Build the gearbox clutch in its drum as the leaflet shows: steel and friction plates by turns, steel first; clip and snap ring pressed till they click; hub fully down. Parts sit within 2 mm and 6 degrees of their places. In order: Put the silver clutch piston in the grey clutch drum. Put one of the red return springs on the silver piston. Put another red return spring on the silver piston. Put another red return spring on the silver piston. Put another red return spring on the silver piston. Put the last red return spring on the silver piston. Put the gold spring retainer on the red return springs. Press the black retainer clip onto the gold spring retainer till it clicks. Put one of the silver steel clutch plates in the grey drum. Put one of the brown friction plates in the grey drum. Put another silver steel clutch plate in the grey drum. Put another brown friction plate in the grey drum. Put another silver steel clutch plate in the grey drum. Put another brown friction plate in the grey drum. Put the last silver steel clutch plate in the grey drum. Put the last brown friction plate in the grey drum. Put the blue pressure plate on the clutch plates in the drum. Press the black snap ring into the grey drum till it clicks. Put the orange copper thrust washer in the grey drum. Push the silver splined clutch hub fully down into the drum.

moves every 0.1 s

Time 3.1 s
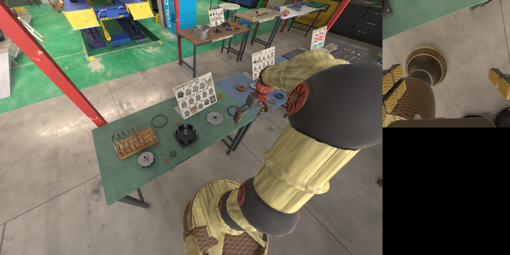C554 R577643371500600500596500526132e545530281

R499498499
R491501500
R478506503500501500500
R463513507500502500500
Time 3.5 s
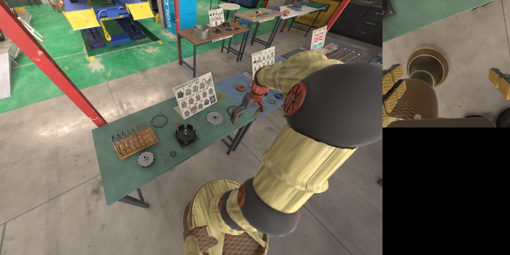C554 R571645373500600500597500525132e544530282

R451519510500503500500
R446523511500503500500
R445525510501504500500
R445524510501504501500
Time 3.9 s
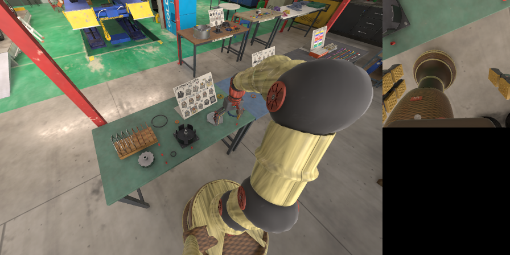C554 R549655378501600500598499520132e541532287

R446524510501504501500
R446525511501504501500
R446525511501505501500
R446526511500505502500
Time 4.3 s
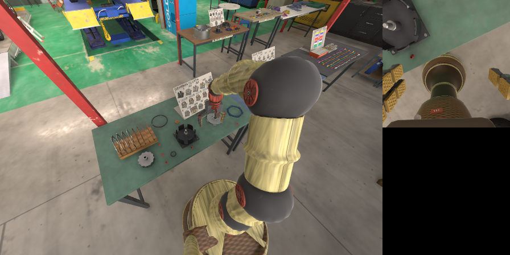C554 R526666383501600500599499513132e535536297

R446526511501504502500
R446526511501504501500
R446525511501504501500
R449525510500503502500
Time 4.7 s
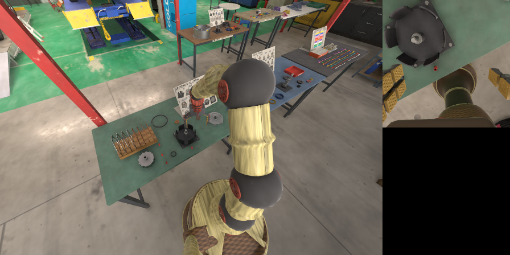C554 R503678388502600499600499507132e526542308

R453525510501503502500
R462522508
R473518506501502501500
R485511503
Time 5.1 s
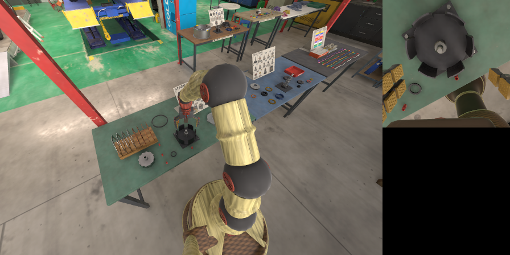C554 R488687391501600500600499503132e517549316

R495504501
hold
hold
hold
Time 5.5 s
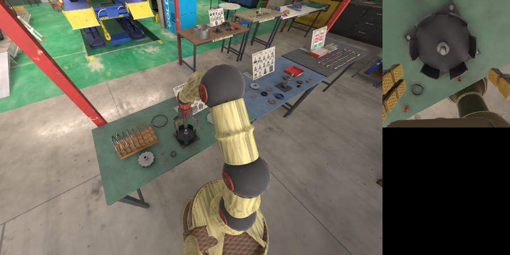C554 R487688391501600500600499503132e516550317

hold
hold
R502498499
R502497499
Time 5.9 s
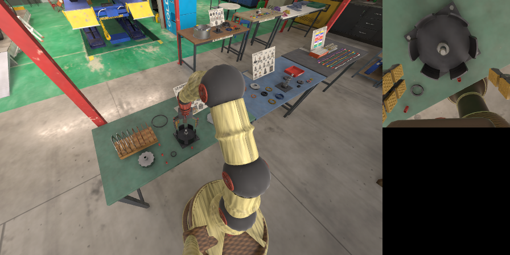C554 R487688391500600500600500503132e516550317

hold
hold
hold
R512494508500500500460
R523491518500501500460
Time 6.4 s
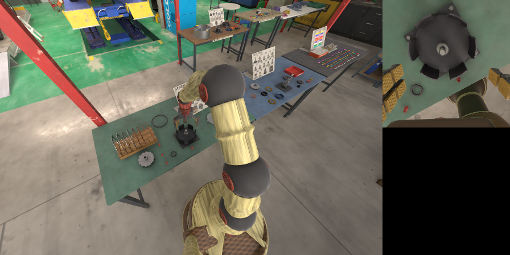C554 R489687392501600500600499503132e517550317

R536495529500503501460
R544504536500504501500
R548510539500504500500
R547511539501504499500
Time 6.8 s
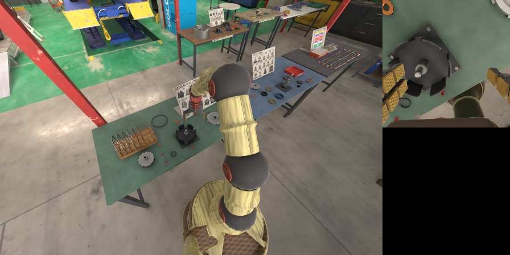C554 R505688407499600499600501498126e524554326

R546512539501504499460
R546512538501504499460
R547512538501505499460
R547513538501505499463
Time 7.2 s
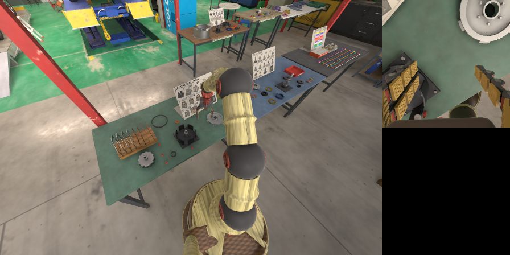C554 R525694423499600499600500492091e532564338

R546515539501505500500
R545517538501504500500
R541520534502503499500
R535523529502503499500
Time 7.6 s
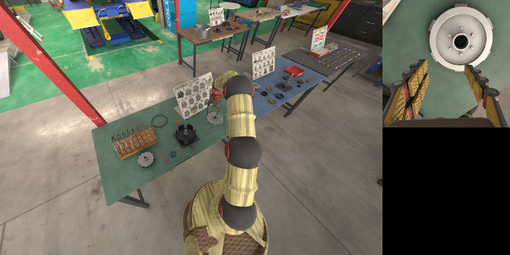C554 R544702439499600499599501486063e541577349

R524523520
R513521511501501499500
R504511504
hold
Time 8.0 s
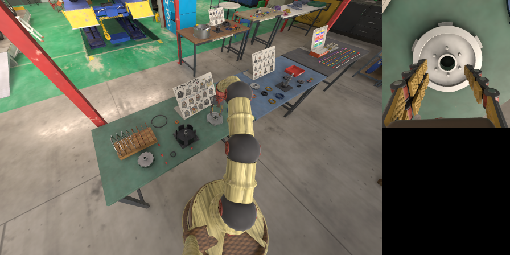C554 R551711445499600499599501484063e545587355

hold
hold
hold
hold
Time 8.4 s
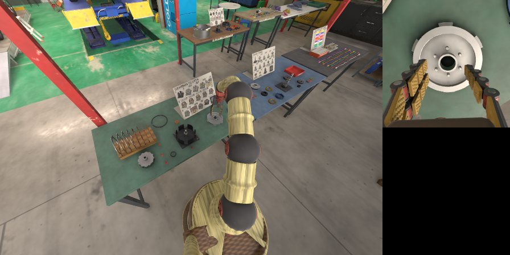C554 R551711445500600500599500484063e545587355

R498499499
hold
R498498498
hold
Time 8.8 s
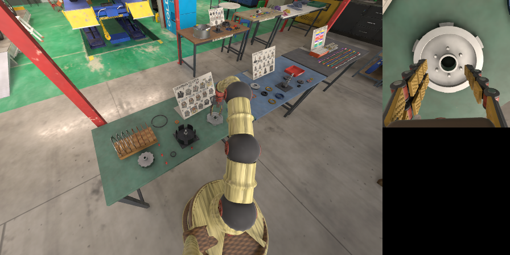C554 R551711445500600500599500484063e545587355

hold
hold
R499507498
R499517497
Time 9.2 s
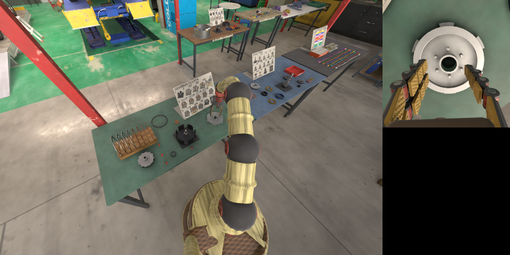C554 R550713445500600500599500484063e545588355

R499523497
R499521498501499500500
R499517498
R499512497
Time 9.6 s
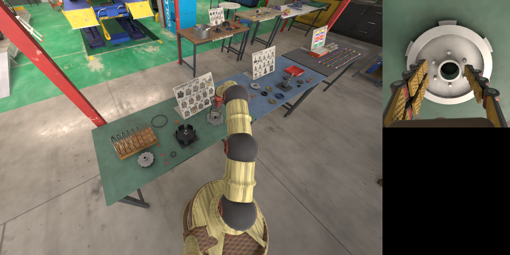C554 R550722444500600500599500485063e545593357

R500504498
hold
hold
R499498499
R499498499500500500460
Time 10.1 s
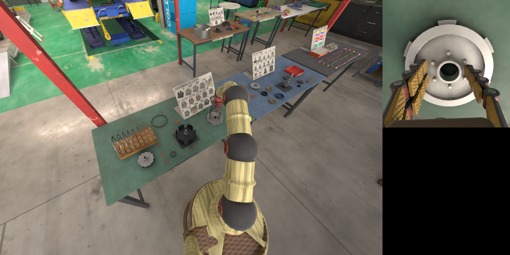C554 R550723445500600500599500485063e545594358

R499498499500500500460
R499498499500500500460
hold
hold
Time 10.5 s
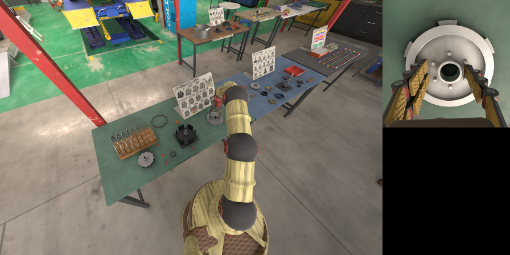C554 R550723445500600500599500485059e545594358

R500498499500500500460
R500498498500500500460
R500498498500500500490
R500498498500500500490
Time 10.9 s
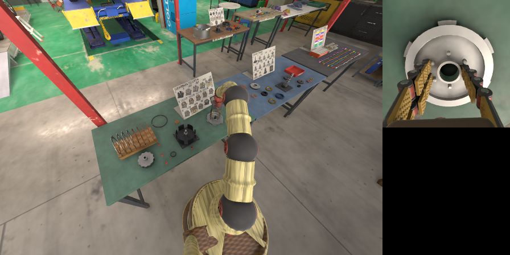C554 R550723445499600500599501485050e545594358

R499498498500500500490
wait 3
R500498499
hold
hold
R499493499
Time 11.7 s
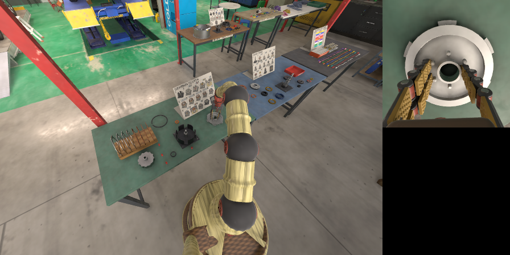C554 R551723445499600500599501485050e545594358

R498484498
R494464496501499499500
R488446490501498499500
R474441480500497500500
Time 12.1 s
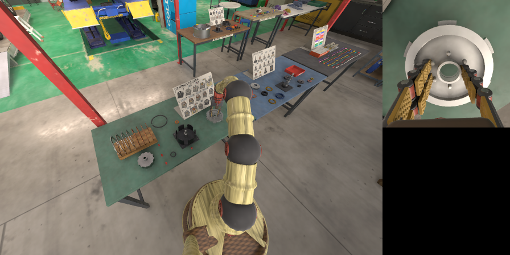C554 R547709441500600501599500487050e543585352

R462450471499497500500
R452465465499496500500
R448476462499496500500
R446484460499496500500
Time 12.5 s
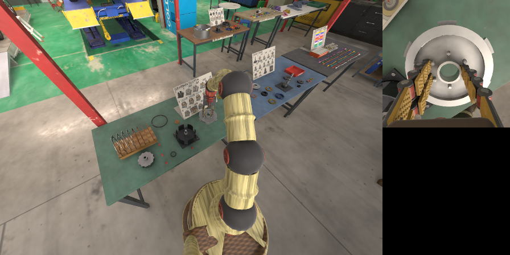C554 R527696427500600500600500492050e534568342

R446487460500495500500
R445489458499495500500
R445490458499496500500
R446491458499496500500
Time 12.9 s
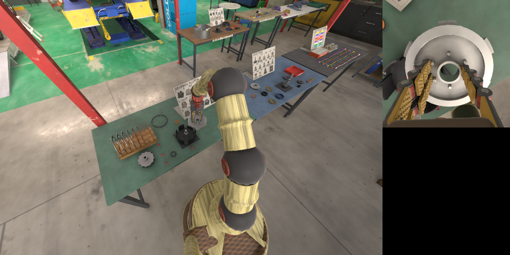C554 R504693410501600500600499498050e524559331

R447494460499496501500
R450501462499497501500
R457510467499497501500
R475518480
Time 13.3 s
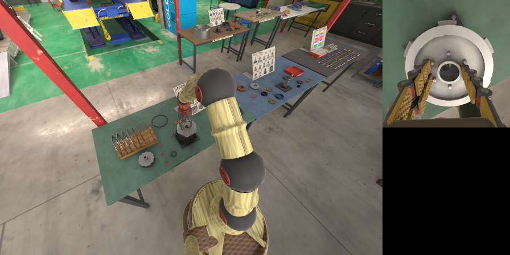C554 R485696396501600500600499503050e514556324

R492520493
R502514499
hold
R501496499501500500500
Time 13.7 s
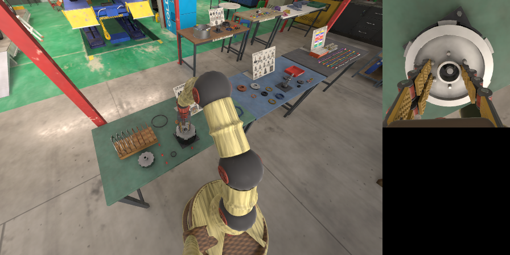C554 R484701395500600499600500503050e512559325

hold
hold
R501497500
hold
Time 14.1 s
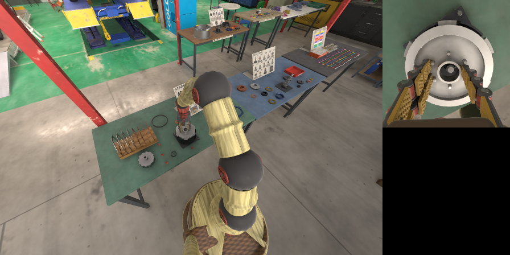C554 R484701396500600500600500503050e512559325

R503497500
R504497500
hold
hold
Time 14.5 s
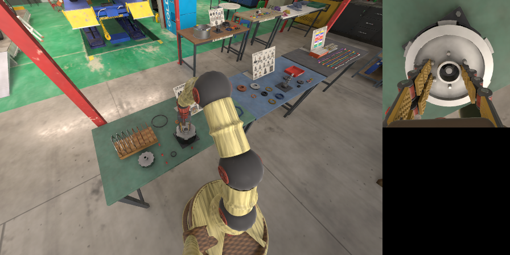C554 R485702396500600500600500503050e512559326

hold
R501502499
R501507499500501500500
R501513499499501500500
R501515500
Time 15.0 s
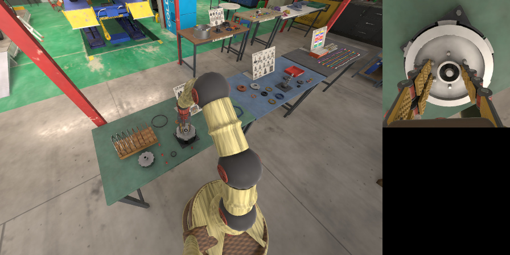C554 R484705396500600499600500503050e512561328

R502516499500500501500
R502516499
R501516499
R501515499
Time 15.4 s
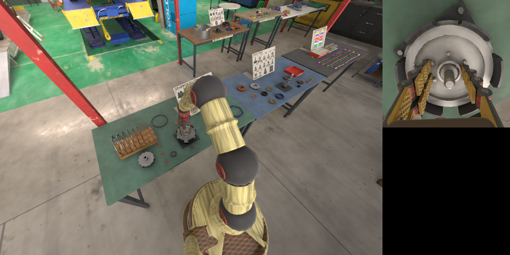C554 R485714396499600499600501502050e510566331

R501512499
R501509499
R501503499
hold
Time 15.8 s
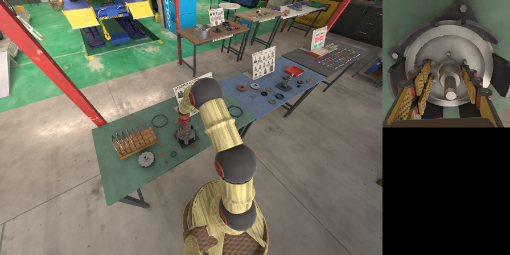C554 R485719396500600499600501502050e510569333

hold
R501499499500500500514
R501499499500500500507
hold
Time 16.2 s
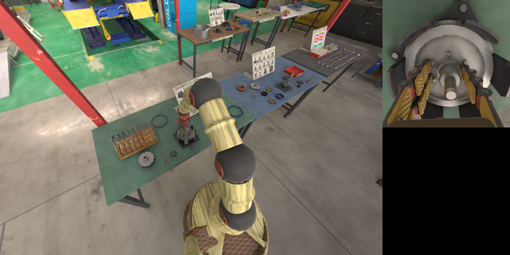C554 R484719396500600499600500503050e509569334

hold
hold
hold
R502494499
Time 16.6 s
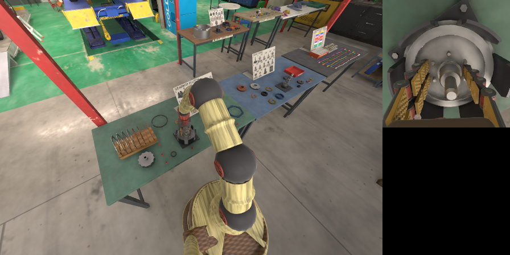C554 R484719396500600499600500503057e509569334

R502486499
R501475500
R501465500
R501463499
